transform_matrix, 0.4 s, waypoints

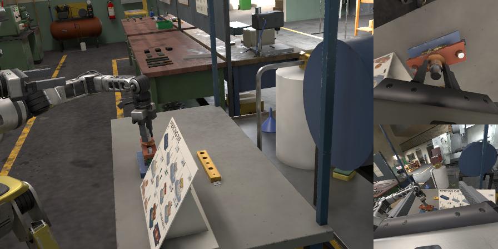R 362 87 476, 38 92 -7, 92 -38 -4, 110. L 302 494 127, 0 0 -100, -20 98 0, 38. Base. Camera 1218 -551 703, -53 76 -37, 84 54 -9
right matrix: 0.067 0.924 0.376 0.362 0.048 -0.380 0.924 0.087 0.997 -0.044 -0.070 0.476; gripper: 0.110
left matrix: -0.980 -0.200 0.000 0.302 -0.200 0.980 0.004 0.494 -0.001 0.004 -1.000 0.127; gripper: 0.038
base: 0.000 0.000 0.000

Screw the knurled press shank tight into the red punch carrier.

left matrix: -0.493 -0.870 -0.004 0.303 -0.870 0.493 0.004 0.494 -0.002 0.006 -1.000 0.125
